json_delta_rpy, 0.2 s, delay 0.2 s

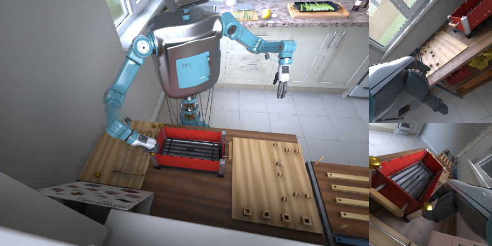R 454 -363 162, 0 0 -100, 51 86 0, 10, tips 15 29 124, 15 64 125, 6 43 70. L 382 401 218, 0 0 -100, -91 42 0, 96, tips 15 13 123, 21 -104 125, 4 -106 125. Base. Camera 968 -328 921, -62 18 -76, 36 93 -8

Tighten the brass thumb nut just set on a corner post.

{"right": {"grip": 0.00, "middle": {"middle_x": 0.2, "middle_y": -0.1, "middle_z": -1.9}}}
